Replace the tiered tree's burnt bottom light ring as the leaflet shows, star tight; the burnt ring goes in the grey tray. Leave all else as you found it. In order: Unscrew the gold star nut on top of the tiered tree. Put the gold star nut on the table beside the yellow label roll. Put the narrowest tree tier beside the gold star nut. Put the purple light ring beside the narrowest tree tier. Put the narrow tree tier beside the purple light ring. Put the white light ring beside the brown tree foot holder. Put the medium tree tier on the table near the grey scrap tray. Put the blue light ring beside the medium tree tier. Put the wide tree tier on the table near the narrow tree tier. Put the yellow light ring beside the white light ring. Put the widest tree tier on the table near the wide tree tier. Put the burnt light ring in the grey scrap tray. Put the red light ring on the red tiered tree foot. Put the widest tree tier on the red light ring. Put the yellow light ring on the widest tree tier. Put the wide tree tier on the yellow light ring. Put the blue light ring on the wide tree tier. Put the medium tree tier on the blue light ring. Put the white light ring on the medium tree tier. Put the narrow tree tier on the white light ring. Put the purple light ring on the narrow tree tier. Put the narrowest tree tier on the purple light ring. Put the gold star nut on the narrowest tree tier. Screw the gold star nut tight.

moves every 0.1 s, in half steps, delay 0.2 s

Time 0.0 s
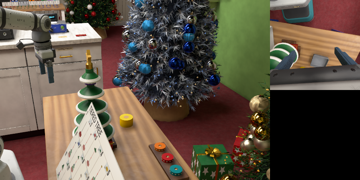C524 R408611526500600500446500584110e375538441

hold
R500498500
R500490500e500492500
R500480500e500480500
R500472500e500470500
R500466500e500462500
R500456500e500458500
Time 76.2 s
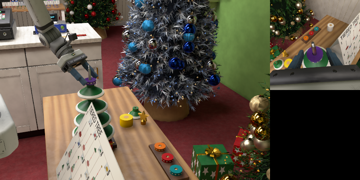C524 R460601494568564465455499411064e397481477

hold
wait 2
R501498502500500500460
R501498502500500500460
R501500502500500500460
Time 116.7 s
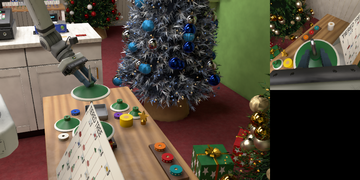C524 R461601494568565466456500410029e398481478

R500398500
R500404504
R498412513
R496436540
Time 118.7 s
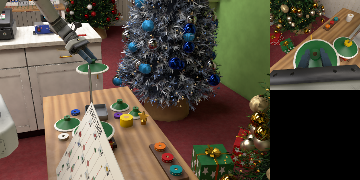C524 R455604557570564469460500408029e394504510

R491582578
R490580576503496501500
R491580578
R491580575500496500500
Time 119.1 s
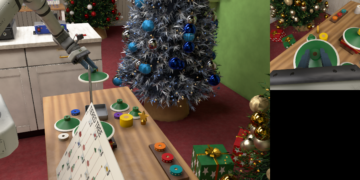C524 R453623575571564470462499408029e394528526

R492582572500496500500
R492584565
R494584557
R494588541
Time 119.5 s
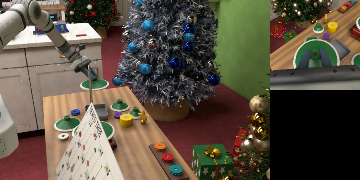C524 R451638589571564471463499407029e393546533

R497586525502496499500
R500574512
R500558504
R500540500500500500500
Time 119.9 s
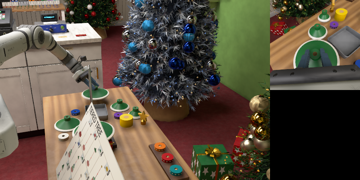C524 R450656598572564472464500407029e392571536

R500524500
R500510500
hold
hold
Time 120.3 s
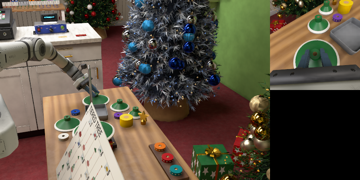C524 R450666599572564473465500406029e392582536

R502504499500500500510
hold
hold
hold
hold
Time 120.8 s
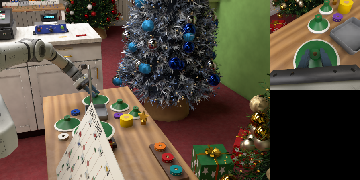C524 R451666599572564473465500406038e392583536

hold
R500490500500500500525
R500476500
R499460494
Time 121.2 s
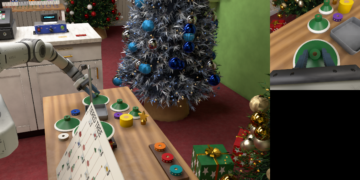C524 R451666599572564473465500406048e392582536

R500450481
R500448458500502500500
R502460426
R503470403500504500500
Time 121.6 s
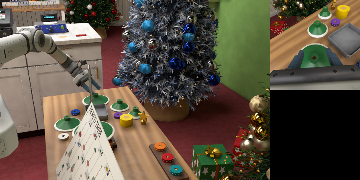C524 R451657595572564473464500407064e393566536

R503478391
R503480391498504501500
R504480390498504501500
R505480392500504500500
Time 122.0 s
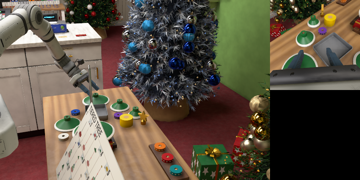C524 R451651573571564472463500407064e394543532

R503480391500504500500
R503480391498506501500
R503482391
R504482393500504500500
